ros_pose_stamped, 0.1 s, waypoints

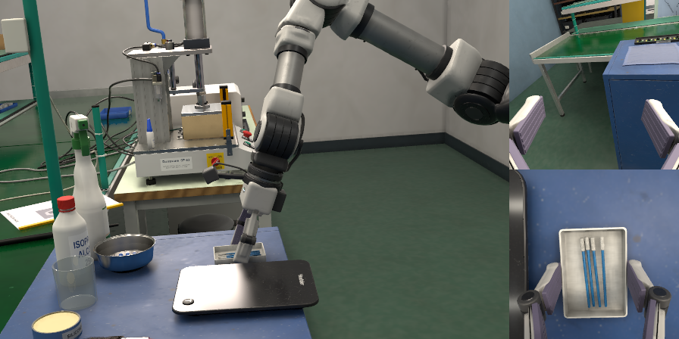R 536 -503 16, 26 -24 -93, -69 -73 -1, 65. L 647 264 182, 90 -43 -9, -44 -87 -22, 96. Camera 1333 264 454, -72 -65 -25, -66 75 -6
right_pose: {position: {x: 0.5359, y: -0.5027, z: 0.0162}, orientation: {x: 0.913, y: -0.364, z: 0.171, w: 0.065}}
right_gripper: {position: 0.0655}
left_pose: {position: {x: 0.6467, y: 0.2644, z: 0.1820}, orientation: {x: 0.698, y: -0.242, z: 0.670, w: 0.075}}
left_gripper: {position: 0.0960}

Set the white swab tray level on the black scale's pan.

right_pose: {position: {x: 0.5372, y: -0.5003, z: 0.0320}, orientation: {x: 0.913, y: -0.363, z: 0.171, w: 0.065}}
right_gripper: {position: 0.0629}
left_pose: {position: {x: 0.6462, y: 0.2642, z: 0.1818}, orientation: {x: 0.697, y: -0.242, z: 0.670, w: 0.075}}
